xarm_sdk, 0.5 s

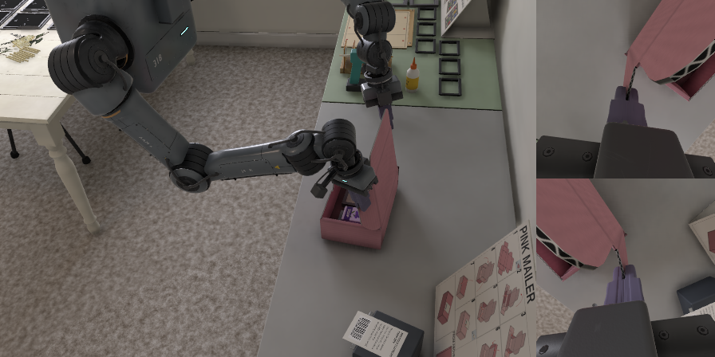R 579 -116 193, 23 13 -97, 91 -39 16, 2. L 572 182 193, 23 -12 -97, -89 -43 -16, 2. Base. Camera 779 -989 1131, -32 65 -68, 93 35 -10
right.set_servo_cartesian([579.4, -116.0, 193.2, 170.7, -12.0, 68.7])
right.set_gripper_position(17)
left.set_servo_cartesian([572.4, 181.9, 193.3, -170.7, -11.9, -66.3])
left.set_gripper_position(17)
base.move(0.0, 0.0, 0.0)

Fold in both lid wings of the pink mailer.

right.set_servo_cartesian([542.9, -82.8, 186.3, 177.3, -21.3, 12.8])
right.set_gripper_position(1)
left.set_servo_cartesian([537.2, 147.5, 186.0, -177.2, -21.2, -10.2])
left.set_gripper_position(1)
base.move(0.0, -0.1, 0.0)
